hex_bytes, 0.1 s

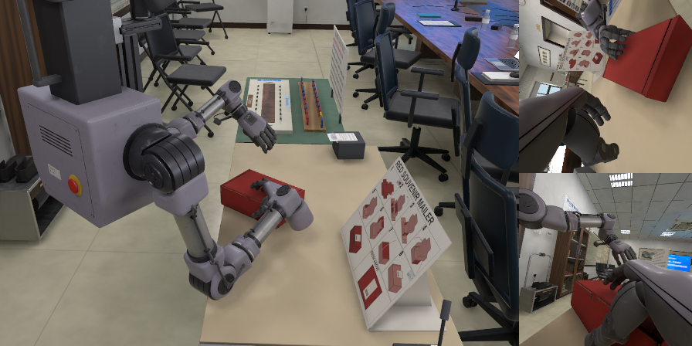R -4 813 1323, -57 66 48, 2 -58 81, 85, tips 15 -3 124, 25 97 125, 5 97 125, -15 96 122, -38 96 106. L 17 747 1596, 40 87 29, -59 0 81, 40, tips 15 -19 124, 23 -75 126, 5 -74 125, -13 -75 122, -34 -75 110. Base. Camera 1664, 1 47 88, 100 -1 0

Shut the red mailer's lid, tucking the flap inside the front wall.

8008008008008008001E58008008008008008008008008007F58107F6800800800800800800800800800942800800800800800800800800800800800800800800800800800800
